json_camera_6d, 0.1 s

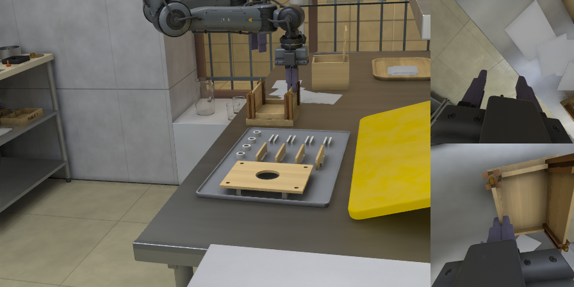R 233 -169 1677, 6 94 34, -96 -4 29, 5. L 161 -358 2068, 7 94 35, 40 29 -87, 56. Base. Camera 523, -7 -94 -34
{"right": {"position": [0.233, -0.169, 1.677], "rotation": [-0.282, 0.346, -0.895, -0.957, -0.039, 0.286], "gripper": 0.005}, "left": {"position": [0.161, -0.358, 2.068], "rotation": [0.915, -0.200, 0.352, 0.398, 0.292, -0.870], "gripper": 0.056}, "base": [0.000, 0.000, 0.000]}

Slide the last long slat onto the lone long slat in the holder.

{"right": {"position": [0.234, -0.165, 1.679], "rotation": [-0.281, 0.346, -0.895, -0.958, -0.039, 0.286], "gripper": 0.026}, "left": {"position": [0.161, -0.358, 2.068], "rotation": [0.915, -0.200, 0.351, 0.398, 0.291, -0.870], "gripper": 0.056}, "base": [0.000, 0.000, 0.000]}
